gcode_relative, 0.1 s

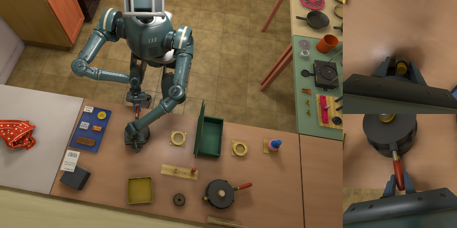R 395 32 41, 52 18 -83, 32 -95 -1, 21. L 622 108 35, 15 5 -99, 33 -94 0, 50. Base. Camera 885 367 1335, -37 -8 -92, -28 96 3

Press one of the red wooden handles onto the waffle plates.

T1 G91 G1 X3.2 Y1.2 Z-0.4 A0.0 B0.0 C0.0 S0.4
T2 G91 G1 X-1.6 Y-0.2 Z0.3
